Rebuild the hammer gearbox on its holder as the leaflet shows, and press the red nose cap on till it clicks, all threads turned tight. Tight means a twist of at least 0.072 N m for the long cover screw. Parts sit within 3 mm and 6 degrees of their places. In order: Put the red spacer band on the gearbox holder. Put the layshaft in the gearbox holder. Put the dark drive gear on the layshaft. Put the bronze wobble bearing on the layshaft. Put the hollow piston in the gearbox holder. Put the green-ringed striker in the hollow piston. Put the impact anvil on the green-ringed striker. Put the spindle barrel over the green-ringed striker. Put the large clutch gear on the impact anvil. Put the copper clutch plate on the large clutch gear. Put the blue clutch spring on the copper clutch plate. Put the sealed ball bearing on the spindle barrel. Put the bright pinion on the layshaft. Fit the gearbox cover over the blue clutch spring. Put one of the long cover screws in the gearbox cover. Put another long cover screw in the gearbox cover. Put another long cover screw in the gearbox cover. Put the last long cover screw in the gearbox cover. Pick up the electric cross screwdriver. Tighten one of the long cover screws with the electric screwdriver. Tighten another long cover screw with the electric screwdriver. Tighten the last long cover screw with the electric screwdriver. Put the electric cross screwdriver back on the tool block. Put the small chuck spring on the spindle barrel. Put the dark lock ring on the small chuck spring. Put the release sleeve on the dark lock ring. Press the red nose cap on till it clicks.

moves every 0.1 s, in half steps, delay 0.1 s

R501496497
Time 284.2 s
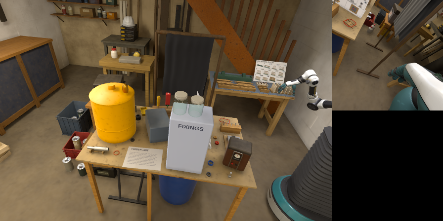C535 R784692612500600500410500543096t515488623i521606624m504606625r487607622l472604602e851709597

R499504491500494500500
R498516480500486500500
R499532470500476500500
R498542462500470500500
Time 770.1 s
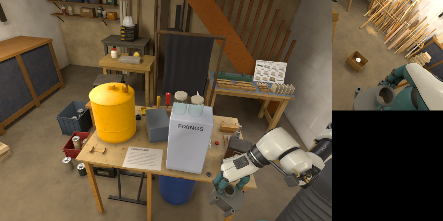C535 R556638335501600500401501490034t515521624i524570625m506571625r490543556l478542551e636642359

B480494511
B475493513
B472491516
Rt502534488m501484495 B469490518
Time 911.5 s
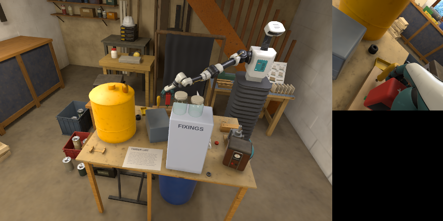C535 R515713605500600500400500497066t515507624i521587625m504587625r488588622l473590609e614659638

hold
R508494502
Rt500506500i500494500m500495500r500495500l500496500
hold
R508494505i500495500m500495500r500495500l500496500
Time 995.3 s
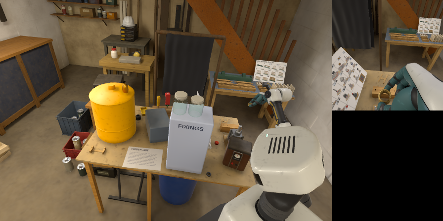C535 R647657502450584521538500593013t516526624i515566626m507544567r490542560l479541554e651654397

hold
hold
hold
hold
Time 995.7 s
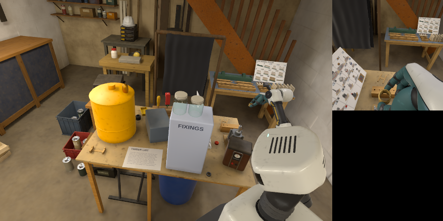C535 R648657502449584521538500592013t516526624i515566626m507544567r490542560l479541554e651654397

hold
hold
hold
hold
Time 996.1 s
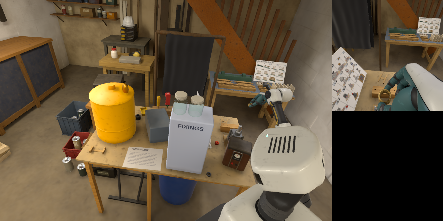C535 R647657502450584521538500593013t516526624i515566626m507544567r490542560l479541554e651654397

hold
R496520498
R497548499
R498576504500502500500
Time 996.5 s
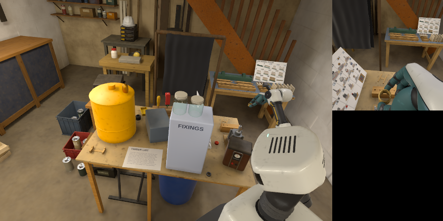C535 R647659502450584521538500593013t516526624i515566626m507544567r490542560l479541554e651655397

R499592505
R497600507500502500500
R497602507500502500500
R497600507
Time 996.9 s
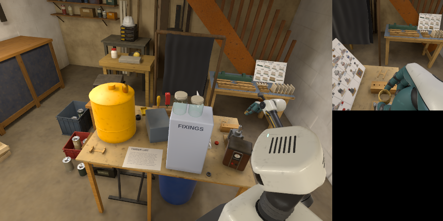C535 R647678504450584521539500592013t516526624i515566626m507544567r490542560l479541554e653661393

R496598505500502500500
R498580504i500494498
R497558502502502499500t500504500i500495499
R497528499
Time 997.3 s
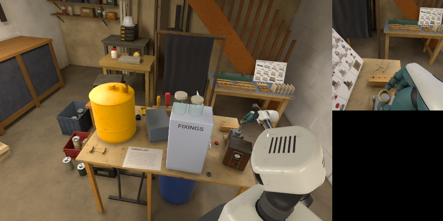C535 R647698506450584521540500592013t516526624i515566626m507544567r490542560l479541554e649668392

hold
R500496496
hold
hold
R498498497499500498500
